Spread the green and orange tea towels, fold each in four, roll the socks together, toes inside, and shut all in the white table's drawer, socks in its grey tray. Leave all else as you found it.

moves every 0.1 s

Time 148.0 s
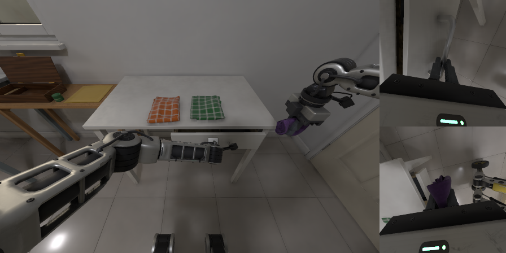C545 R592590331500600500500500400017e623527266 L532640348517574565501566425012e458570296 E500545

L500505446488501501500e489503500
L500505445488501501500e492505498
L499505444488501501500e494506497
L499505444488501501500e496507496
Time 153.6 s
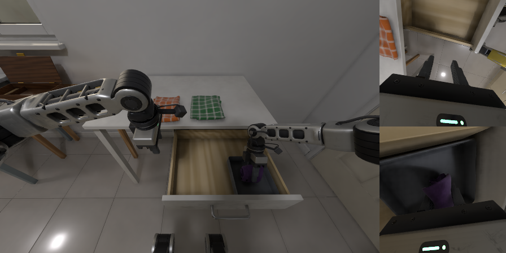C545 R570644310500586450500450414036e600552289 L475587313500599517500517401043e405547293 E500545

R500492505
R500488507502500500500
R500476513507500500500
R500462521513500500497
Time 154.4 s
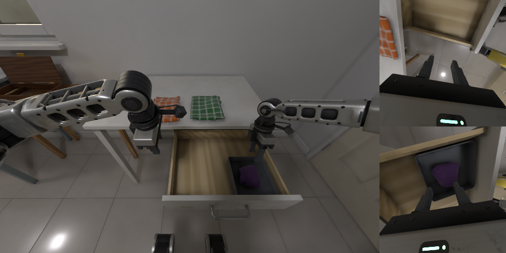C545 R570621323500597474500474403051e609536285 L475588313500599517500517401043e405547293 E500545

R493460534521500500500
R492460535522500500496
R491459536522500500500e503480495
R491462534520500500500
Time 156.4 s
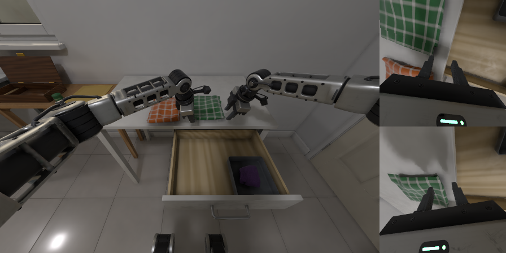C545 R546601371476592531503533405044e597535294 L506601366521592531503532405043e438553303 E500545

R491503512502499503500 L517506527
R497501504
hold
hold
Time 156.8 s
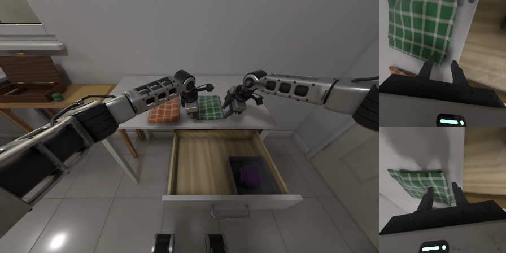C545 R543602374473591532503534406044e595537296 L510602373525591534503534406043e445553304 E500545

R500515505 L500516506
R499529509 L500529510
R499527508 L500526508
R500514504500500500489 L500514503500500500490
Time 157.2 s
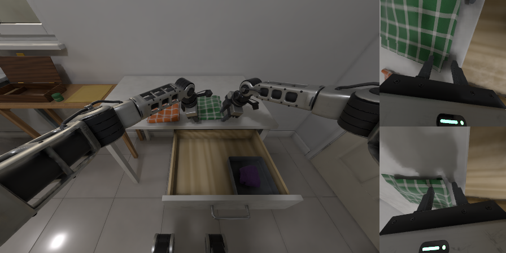C545 R543611376473591532503534406044e591541297 L510611375525591533503534406043e449556303 E500545

R500506501 L500506501
R500504500500500500488 L500504501500500500489
R500503501 L500504501
R500503502500500500489 L501503501500500500489
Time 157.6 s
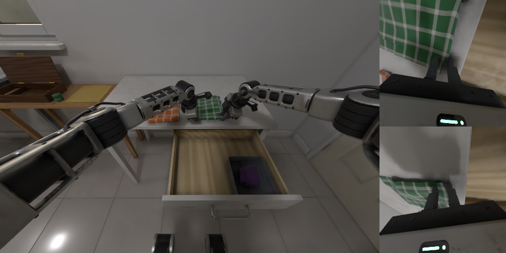C545 R543613377473591532503534406022e590543298 L510612376525591533503534406022e450556303 E500545

R500503503 L500504502
R500502502500500500495 L500503502500500500494
R500503502500500500495 L500504503500500500494
R500502502 L500503502
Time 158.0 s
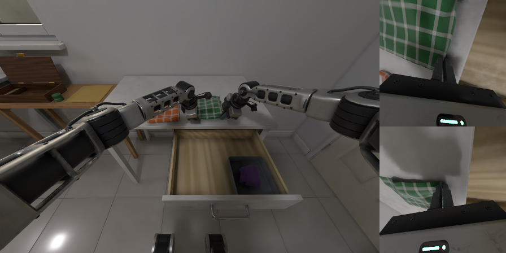C545 R543613378473591532503534406005e589543298 L510613377525591533502534406005e451557303 E500545

hold
hold
L500503502500499500490
hold
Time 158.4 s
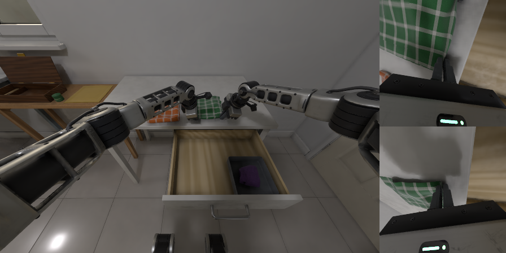C545 R543613378473591532503534406005e589544299 L510613377525591534503534406005e451556303 E500545

R501502501500500500490 L500503501500500500500
hold
hold
R500503500
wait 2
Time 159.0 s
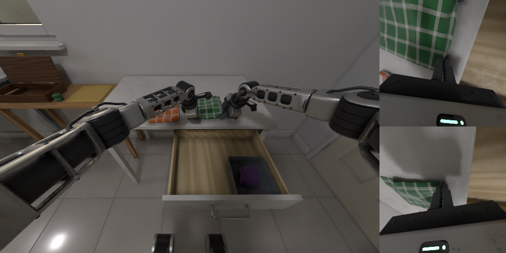C545 R543613378473591533503535406004e589544299 L510613377525591534503534406004e451556303 E500545

R501480500 L499481500
R500457500 L499458500e489479506
R500444499 L499445499e489472507
R499444496 L499444496
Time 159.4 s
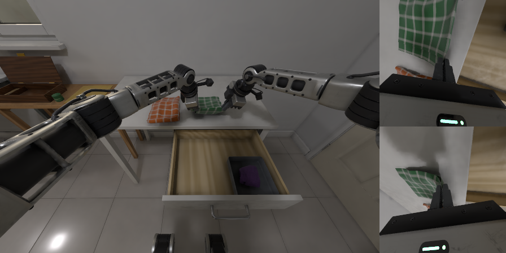C545 R543596378473591533503534406004e592536298 L510596377525591534503534406003e448550305 E500545

R498446493 L498446494500501500500
R496447490500501500500 L496447491
R495448486e507471493 L495448487500501500500
R494448484500501500500 L494448485500501500500
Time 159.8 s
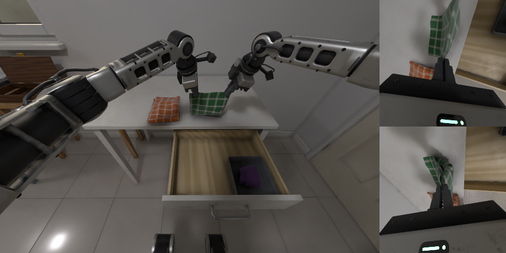C545 R541572372474591533502535406004e595524295 L508572372525591534502534406003e443540306 E500545

R494449482499501500500 L494449484
R493454480498501500500e502487497 L493454481499501500500e488476499
R488475471496501500500e505486493 L489475472495502500500
R485501466493501500500e505490494 L485500466492501500500
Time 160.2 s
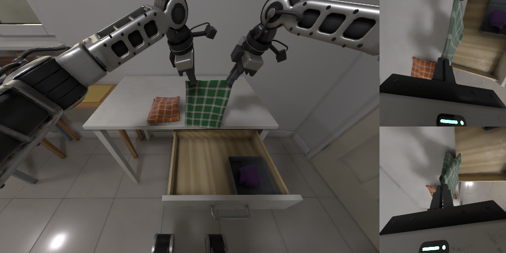C545 R537558362474592530500531405004e598516292 L504558362526592530500531405003e436531306 E500545

R488526476493500500500e503503499 L488527476492500500500
R494545491494500500500e500515504 L494546491494500500500
R498555502496500500500 L498556502496500500500
R499555505497500500500 L499556505497500500500
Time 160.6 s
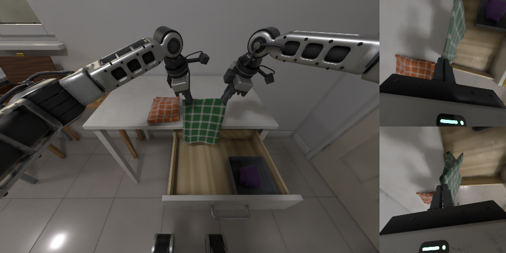C545 R534577358475594522500523403004e598520293 L501577358526594522500523403003e430541304 E500545

R499554505498500500500 L500554505498500500500
R500553501498500500500 L501553501498500500500
R501548486 L500548486
R500542470 L500542471
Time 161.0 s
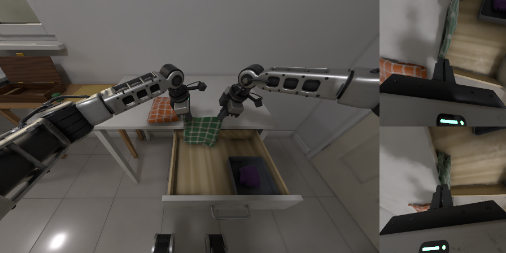C545 R534599355475595520500521402004e597531294 L501599354525595520500521402003e430552302 E500545

R500538462 L500539463e481521488
R500538462499500501500 L500539461499500500500
R500539462 L500539461498500500500
R500540462498500500500e508512493 L500539462498500500500
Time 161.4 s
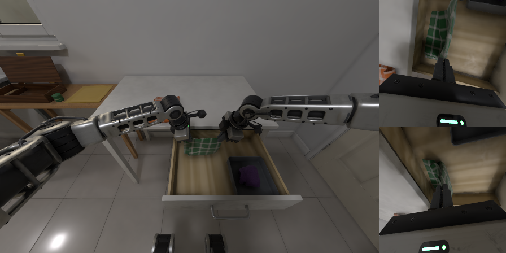C545 R534616338474595519500520402004e604537290 L501616338525595519500520402003e423562297 E500545

R501539461497500500500 L500539462498500500500
R500538461497500500500 L500538461497500500500
R500535461496500500500 L500535461495500500500
R500532461494500500500 L500532461494501500500
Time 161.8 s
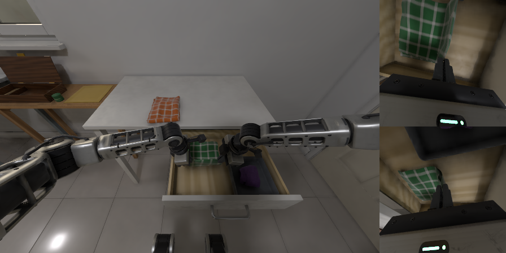C545 R534630323474595515500516401004e606543287 L501630323526596515501515401003e420571290 E500545

R500529462493500500500 L500530462493501500500
R500528461492500500500 L500527461492500500500
R501526461492500500500e498512498 L499526461492500500500
R500523463492500500500e498511498 L500524463492500500500
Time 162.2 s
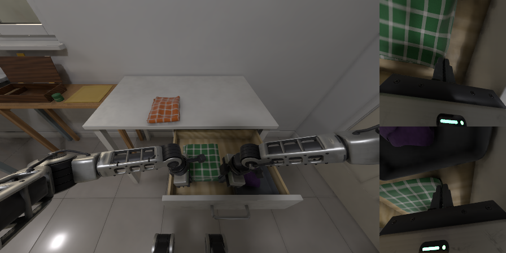C545 R534643304474596503500503400004e606550285 L501643304526597503500503400003e418578285 E500545

R500514477494499500500 L500514477
R500505492 L501504492498500500500
hold
L500500501
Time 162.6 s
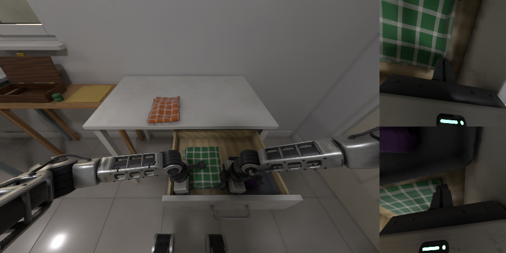C545 R534646300474597499501500400004e606552285 L502646300526597500500500400003e418580283 E500545

R500500501501501500526 L500500501500500500527
R500499501 L500499500
R500495500500500500526 L500495500500500500515
R500476501 L500476501
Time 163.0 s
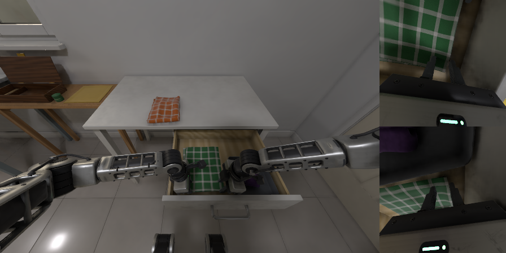C545 R534644300474597500500500400033e606552284 L501644300526597500500500400032e418580283 E500545

R500457501 L500457502e494483512
R501449501 L500448502e494479514
R500449502500500500504 L498449502500500500504e495479513
R497453506500500499500 L489453506501500501500
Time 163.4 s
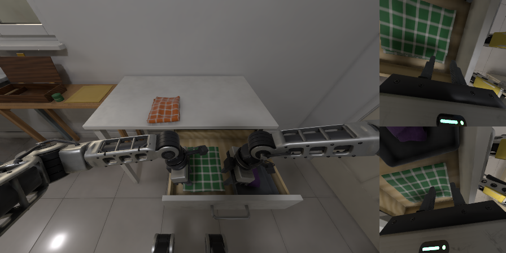C545 R535625301474597501500501400037e611541282 L501625301526597500500500400036e416572288 E500545

R494459510501500497500 L477460510502500502500
R491470515503500496500 L465471515503500504500
R488480518504501496500e486486516 L457480518504499505500
R488485519505501496500 L453485519504499504500
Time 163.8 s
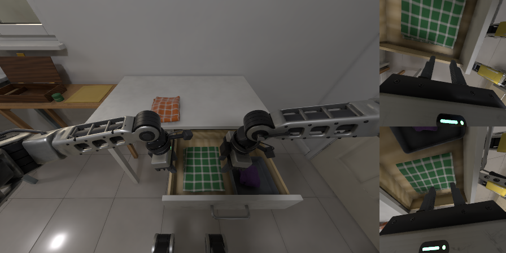C545 R531611307479598505499505400037e608534286 L487611307521598505501505400036e406563288 E500545

R488485519505500495503 L451485519504500504503
R488485520504500495500 L452485519504500505500
R488485520504501496500 L452485520505499505504
R488485519505501496500 L452486520505499505500
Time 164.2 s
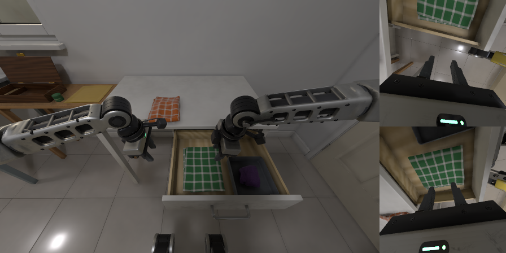C545 R525603317486598512499512401040e601530292 L463603317514598513501513401040e392555279 E500545

R488484519505501495500 L452485519504499505500
R488485520505501495500 L452485519504499505500
R488485520505500496503 L452485520505499505500
R488485519505500496500 L452485520505500505500
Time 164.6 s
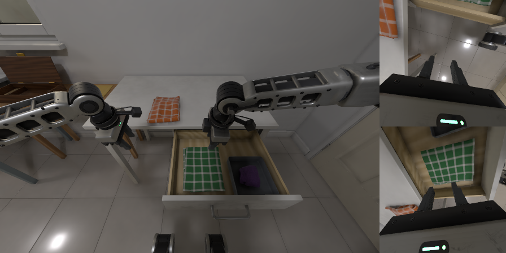C545 R521598324492598518499518402043e592526297 L445598324508598518501518402040e383548270 E500545

R488484519505501495500 L453485519505500505503
R488484519504501495500 L452485519504499505500
R489486518504500496500 L455485518504499504500
R494491511503500498500 L472491511503499503500
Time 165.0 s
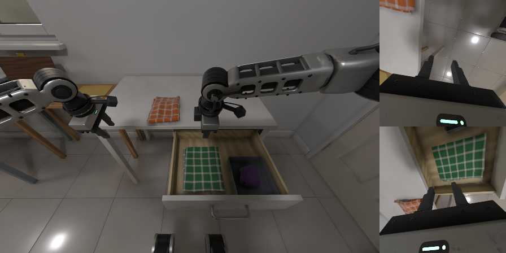C545 R515590333500597525500525403043e584522300 L423590333501597525500525403043e379543263 E500545

R498497504 L491497503
hold
L501500500
R498501502 L502501503500501499500
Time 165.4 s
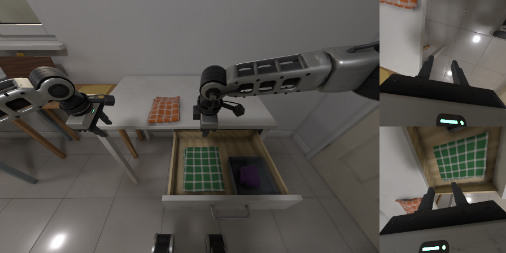C545 R515590333500597526500526403043e583521301 L422590333500597526500526403043e378543262 E500545

R488505514500499503500 L511505515500501497500
R476510528500498505500e480509508 L521510528500501495500e514506525
R471512535501498506500 L525513534500502494500
R470512535501498507500 L525512535501502493500
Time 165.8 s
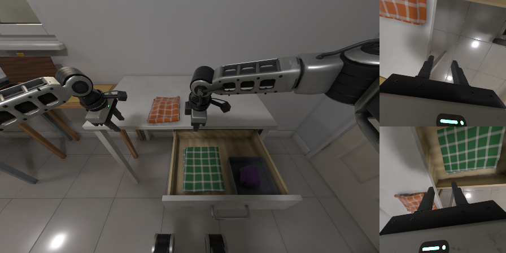C545 R505594345492596526500526403043e576525303 L431594345508596526500526403043e383545271 E500545

R470511534501498507500 L525511534501502493500
R470511534501498507500 L525511535501502493500
R470511535501498507500 L525511535501501493500
R470511535501498507500 L526511535501501493500
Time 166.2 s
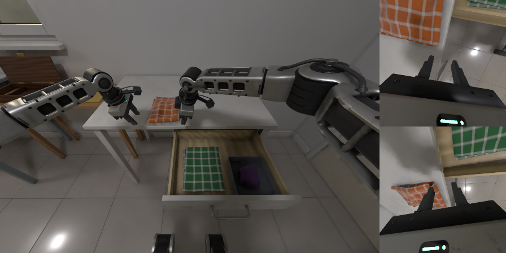C545 R492599360482595526500526404043e563533306 L442599360519595526500526404043e393550282 E500545

R470511535501498507500 L526511535501502493500
R472511533501498507500 L523511533501502494500
R482507520 L514506520
R494502507 L505501507501500499500
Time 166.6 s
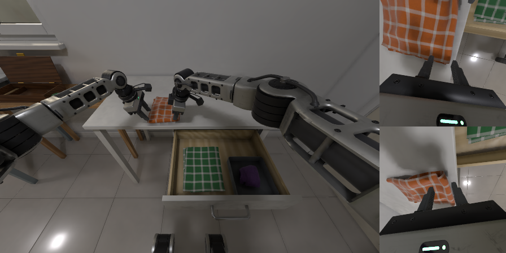C545 R483603371475593526501527404043e547541305 L450603370525593525500526404043e405553291 E500545

hold
L500500500
R500503500 L500503500
R500516500 L500516500
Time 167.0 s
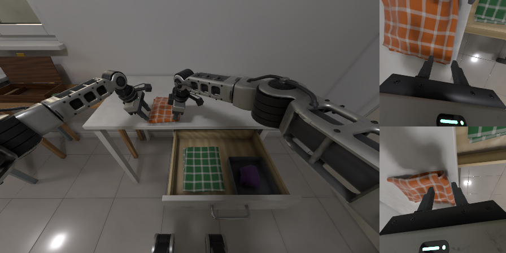C545 R483603371474593526500528404043e546541305 L450603371526593526500527404043e405553291 E500545

R500529500 L500529500
R500526500 L500526500
R500514500500500500491 L499514500500500500489
R500505502 L499506502
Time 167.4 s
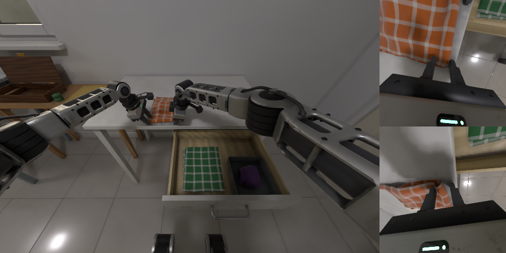C545 R483613371474593526500527404034e544546304 L450613371526593526500527404033e406558291 E500545

R500503505500500500489 L500503505500500500489
R500503507 L500503507
R499502507500500500488 L501502508501500500490
R499503508 L500503508
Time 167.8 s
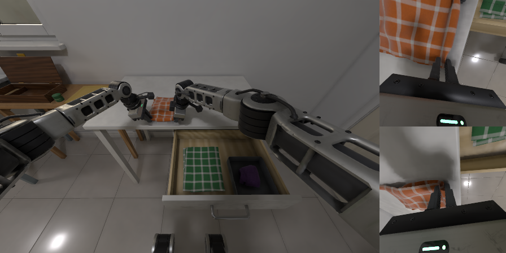C545 R483613374474593526500527404012e540547303 L450613374526593527500527404013e409558292 E500545

R500502507501500500494 L500503507500500500494
R500503506501500500494 L500503507500500500494
R500503506500501500495 L501504505
R500503505500501500495 L500503503
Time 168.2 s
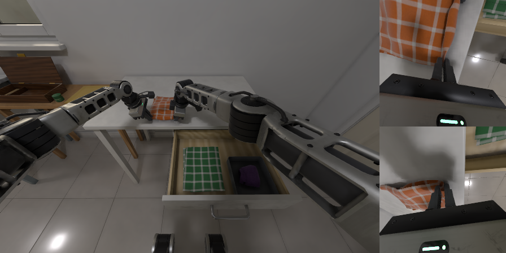C545 R483614376474593526500527404010e534548302 L450614376526593527500528404006e411558294 E500545

R500503502500500500495 L500503502
L500503501500500500490
hold
hold
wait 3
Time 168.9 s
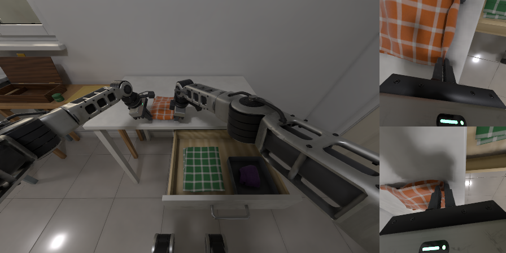C545 R482614376474593526500527404010e533548301 L450614376526593527500528404004e411558294 E500545

R500479503502500500500 L500479502501500500500e493489499
R501456504504500500500 L500456503503500500500e488480500
R505444501504500500500 L504443501504500500500e489477501
R508445498503500500500 L509445499503500500500e494479502
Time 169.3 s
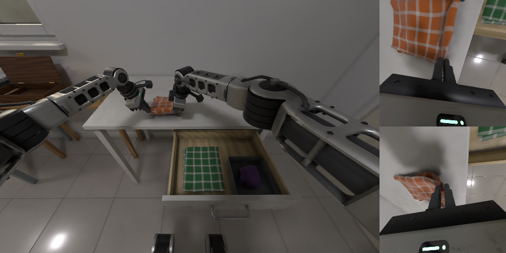C545 R483598377474592531500532405010e543539305 L451598377526592531500532405004e408551294 E500545

R515448497502500500500 L515448498502500500500e499479504
R522450495 L522450496
R528452493 L528452493501500500500
R531455492500500500500 L531455492
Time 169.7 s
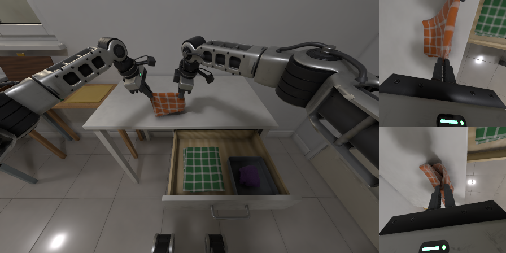C545 R492576375474591533500534406010e558527306 L459577375526591533500534406004e409542296 E500545

R531456492 L531457492
R532458491 L533458490
R537467486499500500500 L538467486499500500500
R543479481497500500500 L543478481498500500500e520486509
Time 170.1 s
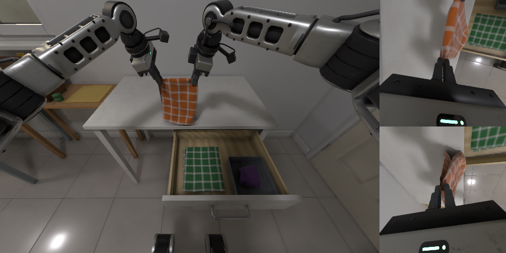C545 R507559370474591533500534406010e573518303 L474559370525591533500534406004e417534301 E500545

R546494477496500500500 L546494477496500500500e521492508
R546507474495500500500 L546507474495500499500e521500508
R544518475495500500500 L544518475495500499500e519507507
R539525479495500500500e536511482 L539524478496500500500
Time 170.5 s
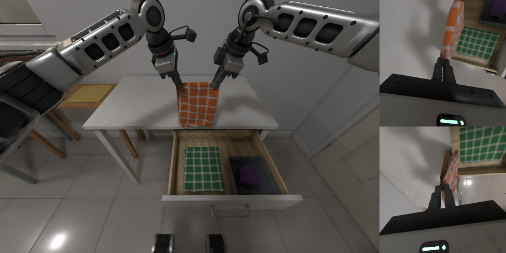C545 R524559361474592528500529404010e593519295 L491559361526593528500528404004e425533304 E500545

R524539489495500500500e520515491 L524538488496500500500
R508550499496500500500e505518500 L509549499497501499500
R500557504497500499500 L500556506497500499500
R500555503498500500500 L499555504497500500500
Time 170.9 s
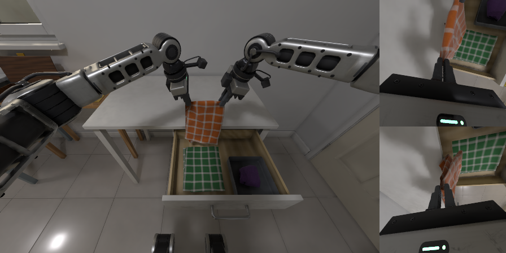C545 R533580357474594522500523403010e597526294 L500580357526594522500523403004e429542304 E500545

R501551494498500500500 L500551493
R500547482 L500547482499500500500
R500543471 L499543471
R500540464 L499540464
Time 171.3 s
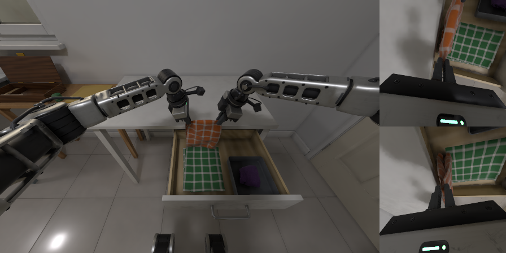C545 R533601351474595520500521402010e600535293 L500601351526594520500521402004e425554300 E500545

R500539462499500500500 L500539461499500500500
R500539461498500500500 L500539461498500500500
R500540461497500500500 L500540461497500500500
R500539461497500500500 L500539461497500500500e492518487
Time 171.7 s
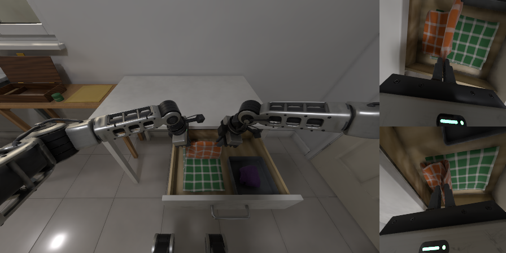C545 R533618334474595518500519402010e605542288 L500618334526595518500519402004e420564295 E500545

R500536461496500500500 L500536461496500500500e493516488
R500534460495500501500 L499534461494500500500
R500531460493500500500 L500531460493500500500
R500528461492500500500e501511496 L500528461492500500500
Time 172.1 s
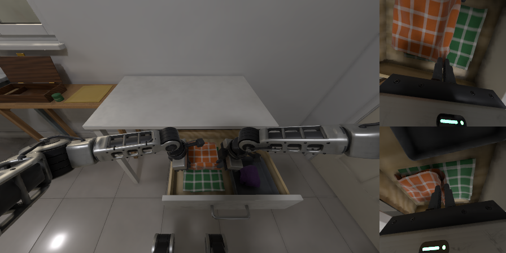C545 R533633317474596511500511401010e607550285 L500633317526596511500511401004e417571289 E500545

R501526461491500500500 L500526460491500500500
R500524462491500500500 L500524463491500500500
R501515476 L500514477
R500505492498500500500 L500505492498500500500
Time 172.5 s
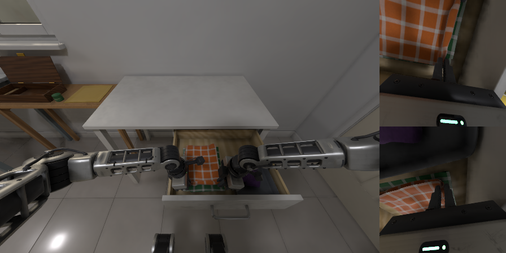C545 R533642303474597500500500400010e607554283 L500642303526597501500501400004e417577285 E500545

hold
hold
hold
hold
R500499500500500500520 L500499500500500500526
